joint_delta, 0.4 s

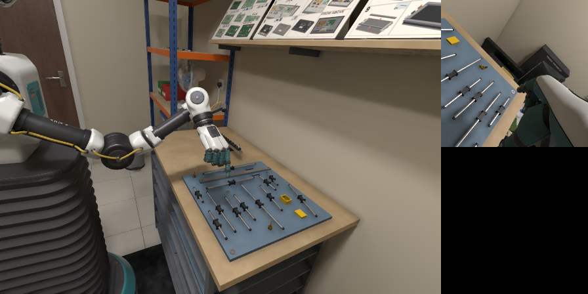R joints 53 -9 70 -44 -107 59, 594 -254 196, 0 0 -100, 31 -95 0, 72, tips 15 -12 123, 15 106 124, 6 44 74, -10 40 66, -22 39 59. Torso joints 358. Base. Camera 365 -797 542, 36 83 -42, 93 -36 9

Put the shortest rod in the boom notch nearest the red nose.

R512499516496487488499t500500500i500500500m500500500r500500500l500500500 T470
